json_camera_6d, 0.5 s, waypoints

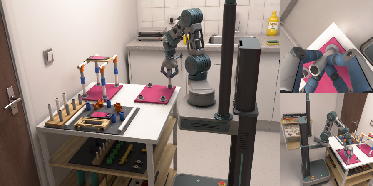R 209 -120 2033, 6 75 66, -24 66 -72, 11, tips 0 -25 158, 13 0 153, 0 5 148, -13 0 154. Base. Camera 1578, -6 -92 -38
{"arm": {"position": [0.209, -0.120, 2.033], "rotation": [0.969, 0.121, -0.216, -0.241, 0.655, -0.716], "gripper": 0.011, "thumb": [0.000, -0.025, 0.158], "index": [0.013, 0.000, 0.153], "middle": [0.000, 0.005, 0.148], "ring": [-0.013, 0.000, 0.154]}, "base": [0.000, 0.000, 0.000]}

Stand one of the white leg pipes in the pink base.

{"arm": {"position": [0.210, -0.109, 2.038], "rotation": [0.969, 0.120, -0.215, -0.241, 0.654, -0.717], "gripper": 0.000, "thumb": [0.000, -0.026, 0.158], "index": [0.014, 0.000, 0.153], "middle": [0.000, 0.006, 0.148], "ring": [-0.014, 0.000, 0.154]}, "base": [0.000, 0.000, 0.000]}
